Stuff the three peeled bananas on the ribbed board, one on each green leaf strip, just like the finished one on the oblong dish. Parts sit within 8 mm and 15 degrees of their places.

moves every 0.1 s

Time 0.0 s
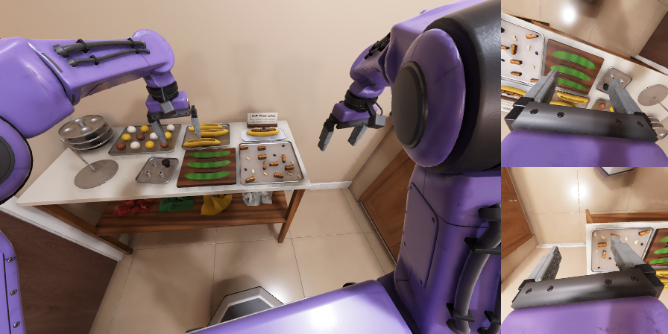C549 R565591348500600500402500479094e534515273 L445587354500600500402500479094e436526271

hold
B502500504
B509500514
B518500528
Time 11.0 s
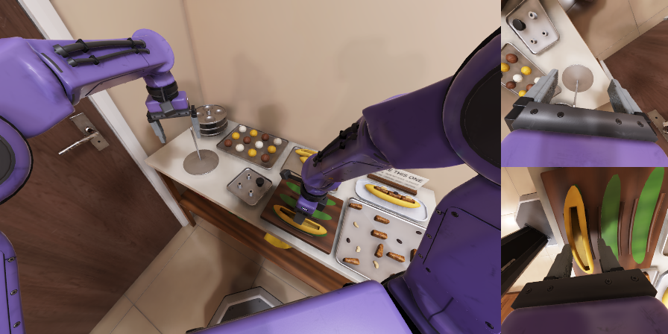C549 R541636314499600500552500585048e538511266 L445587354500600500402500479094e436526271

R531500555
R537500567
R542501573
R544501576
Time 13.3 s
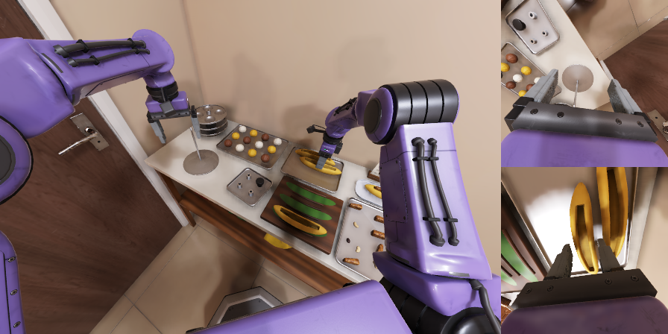C549 R576642376500600500550500586048e558540309 L445587354500600500402500479094e436526271

R501520500
R501516500
R500510500
hold
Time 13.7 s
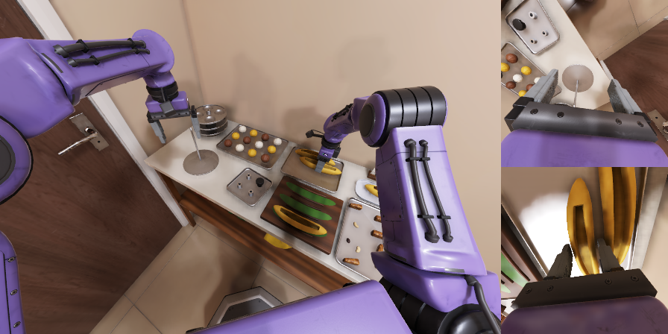C549 R577648376500600500550500586048e559543311 L445587354500600500402500479094e435526271

hold
hold
R500500500501500500490
hold
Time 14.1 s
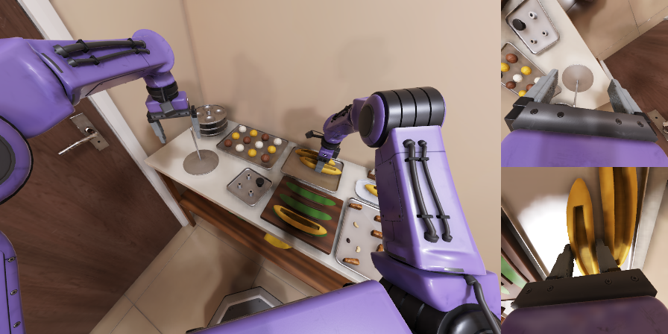C549 R576648376500600500550500586040e559544311 L445587354500600500402500479094e435526271

hold
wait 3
R500491500
R500483500
R499475499
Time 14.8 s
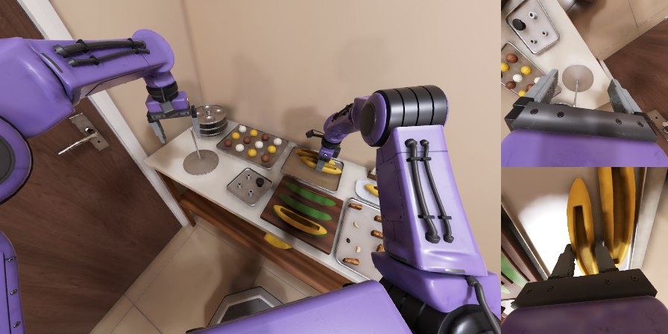C549 R576646376500600501550499586039e559542310 L445587354500600500402500479094e435526271

R498474496
R493480487
R487488476
R477495459499500500500
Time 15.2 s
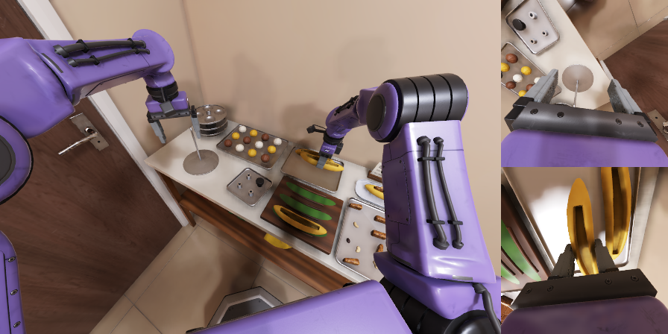C549 R575640373500600501550499586039e557537306 L445587354500600500402500479094e435526271

R469498446
R464499435e480464465
R462499430499501500500
R461499428
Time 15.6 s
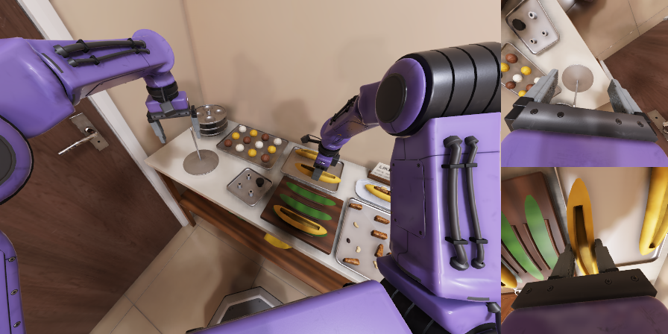C549 R565639356501600501550499586039e551526297 L445587354500600500402500479094e436526271

R461499428
R462499430499501501500
R465499436
R472500449
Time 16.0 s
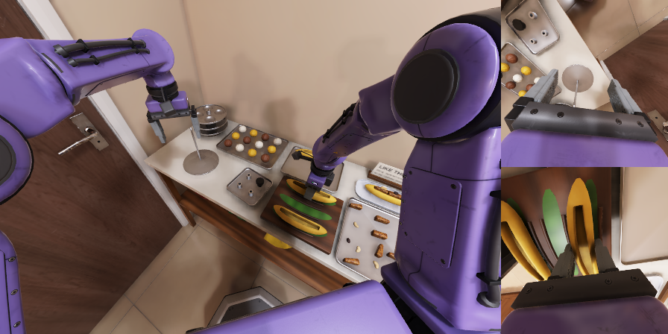C549 R552639334500600500551500586039e544517284 L445587354500600500402500479094e436526271

R480501464
R489502479
hold
R498500497
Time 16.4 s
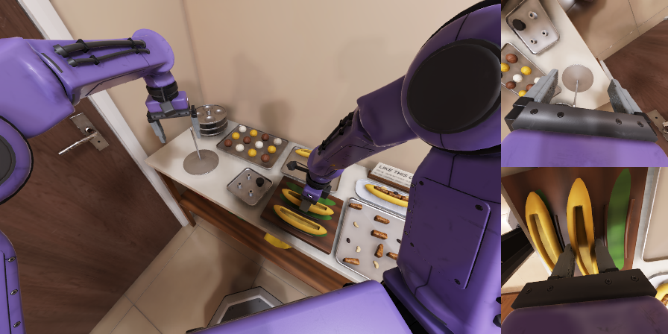C549 R547640325500600500552500586039e541515278 L445587354500600500402500479094e436526271

hold
hold
hold
R500504500
R500509500500501500500
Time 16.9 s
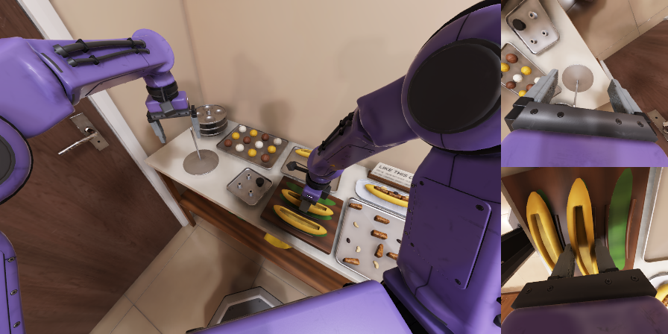C549 R547640325500600500552500586039e541515279 L445587354500600500402500479094e436526271

R500512500
R499512500
hold
R499504500500500500515
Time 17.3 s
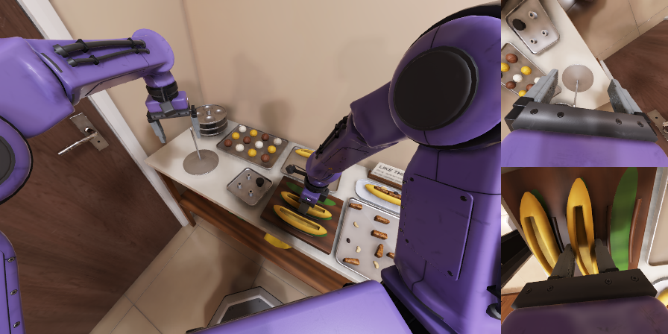C549 R547644325500600499552501585040e541517282 L445587354500600500402500479094e435526271

R500501500
hold
hold
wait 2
R500492500
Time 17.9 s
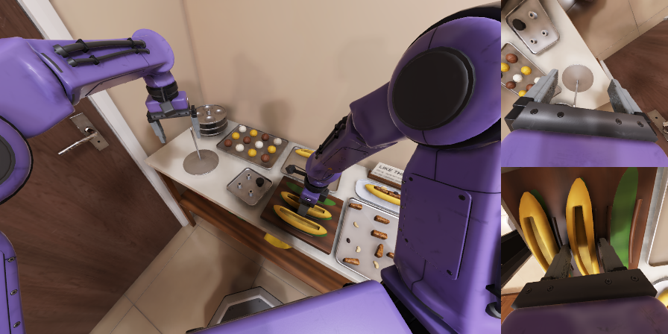C549 R547644325500600499552501585054e541517282 L445587354500600500402500479094e435526271

R500484500
R500477500
R500477500
R502483503
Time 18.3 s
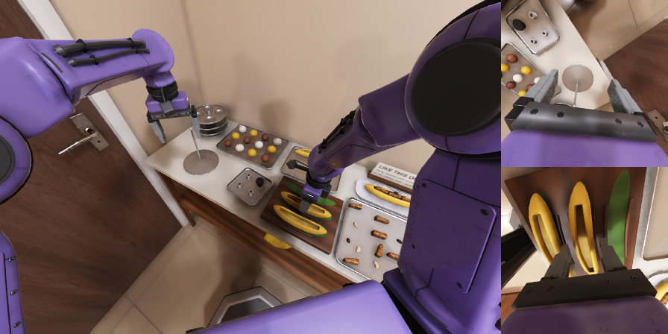C549 R547637325500600500552500585054e541514277 L445587354500600500402500479094e436526271

R504491509
R510497524
R516500540500499500500
R524500557
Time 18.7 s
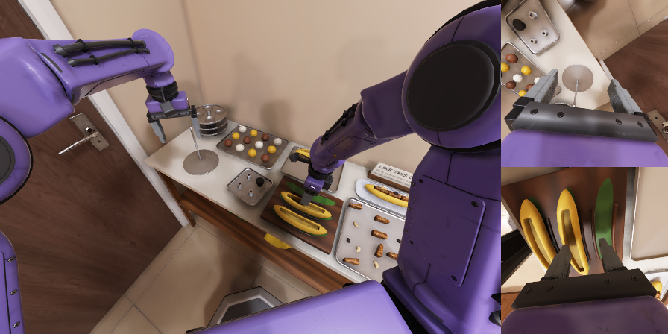C549 R550636333500600499552501585054e542515279 L445587354500600500402500479094e436526271

R529500569
R532500576
R534500580501499499500
R534500581e525537546
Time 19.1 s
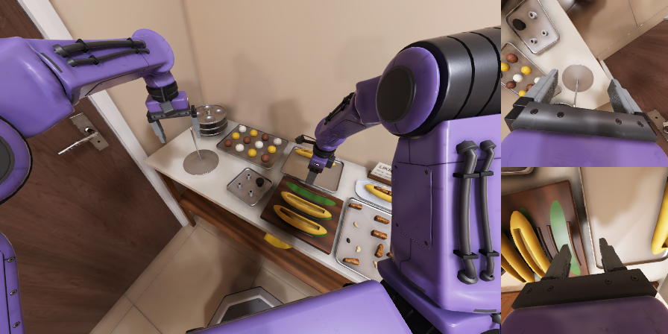C549 R560636356500600499551501586054e547523293 L445587354500600500402500479094e435526271

R535500581e526543545
R534500580
R534500577
R530503568501499500500
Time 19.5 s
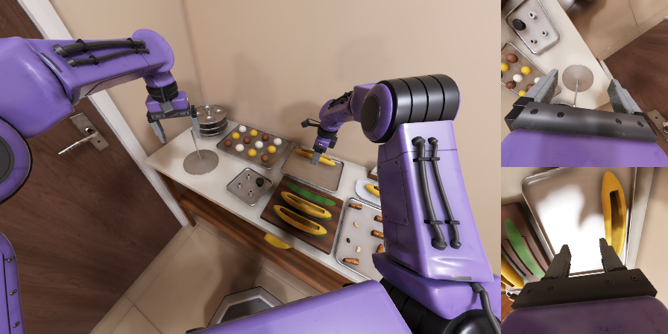C549 R571636381500600499551501586054e555538307 L445587354500600500402500479094e435526271

R524507556
R516511538
R509512522
R503509510
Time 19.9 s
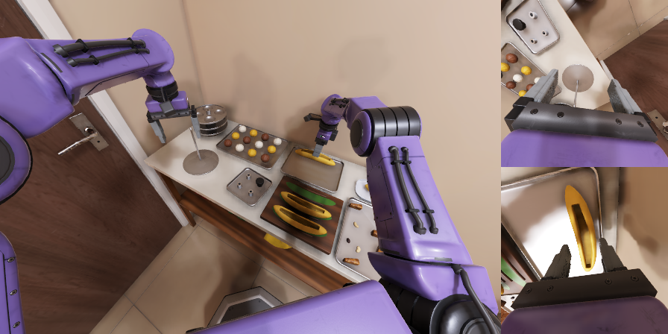C549 R576639392500600499550501587054e561554315 L445587354500600500402500479094e435526271

hold
R500502501
hold
hold
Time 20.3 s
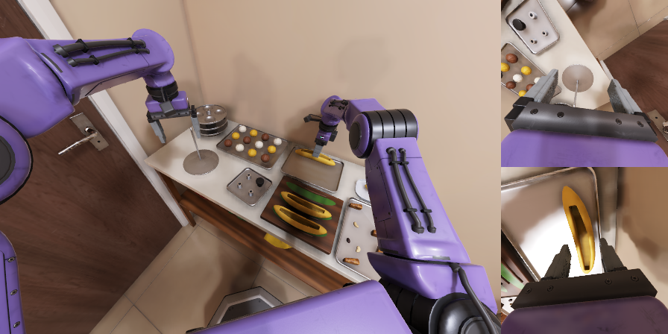C549 R576640393500600500550500587054e562556316 L445587354500600500402500479094e435526271

R500500500
R500501500
R499508501
R499517501
R499522501501501500500
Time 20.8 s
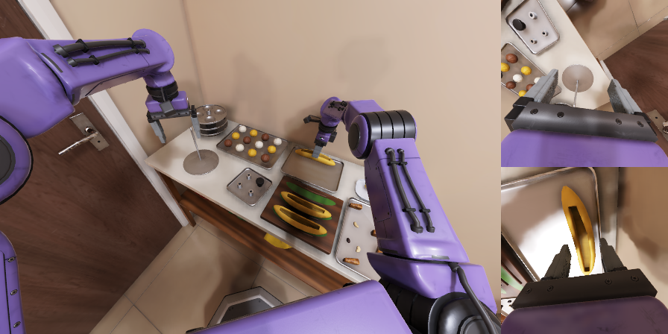C549 R576642393500600500550500587054e562557317 L445587354500600500402500479094e436526271

R500522501
R500515500
R500508500
hold
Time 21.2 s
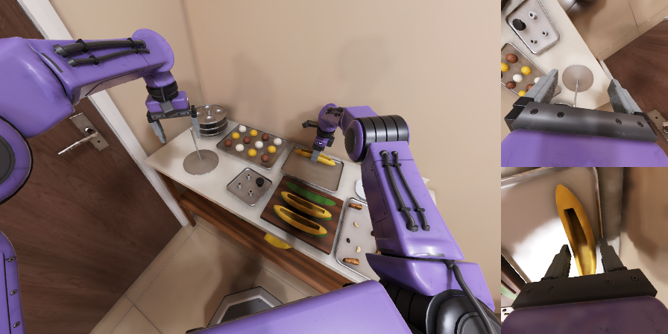C549 R576648393500600501551499586054e561560317 L445587354500600500402500479094e435526271

hold
hold
R500500500500500500484
hold
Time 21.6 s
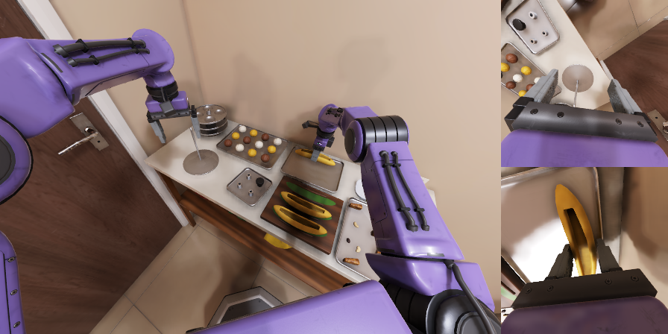C549 R576648393500600501551499586040e561560317 L445587354500600500402500479094e435526271

hold
hold
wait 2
R500491500
R500483500
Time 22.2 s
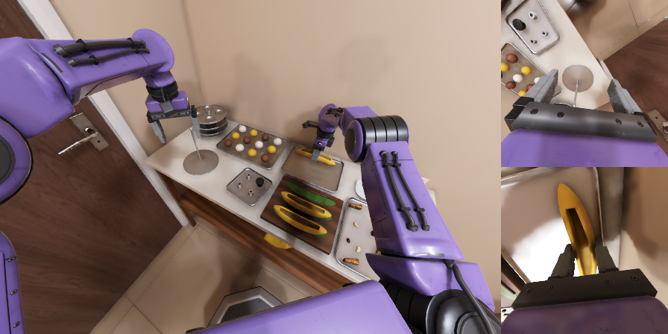C549 R576647393500600501551499586039e561560317 L445587354500600500402500479094e435526271

R499475499500499500500
R499474498500497500500
R497480493500490500500
R496488489500482500500
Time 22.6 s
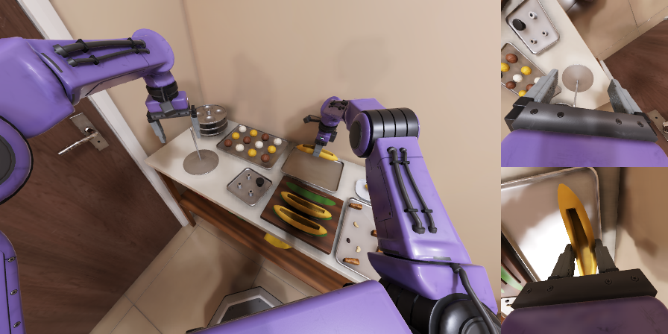C549 R576640393500600501546499589039e561555316 L445587354500600500402500479094e436526271

R493495481499470500500
R491498475499460500500
R489499470500452500500
R488499468500448500500
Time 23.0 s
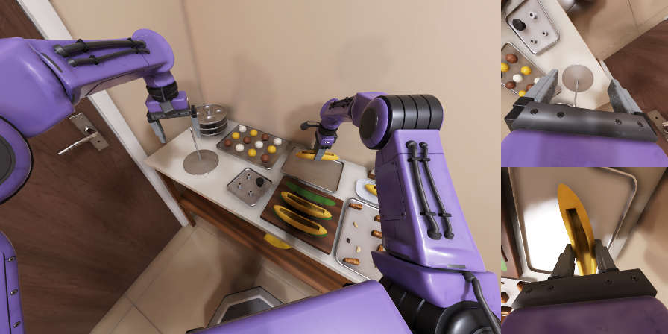C549 R573639385500600500505500600039e561547312 L445587354500600500402500479094e435526271

R488499467500447500500
R488499466499446500500
R488499467499446500500
R487499467499446500500
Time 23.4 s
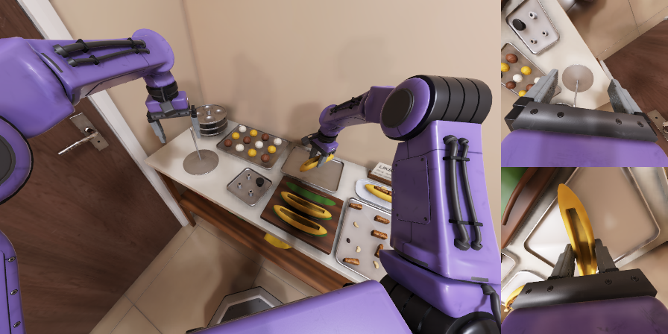C549 R570639375500600500449500586039e564538306 L445587354500600500402500479094e435526271

R488499467500446500500
R488499466500446500500e521482481
R488499466500446500500
R488499467499446500500
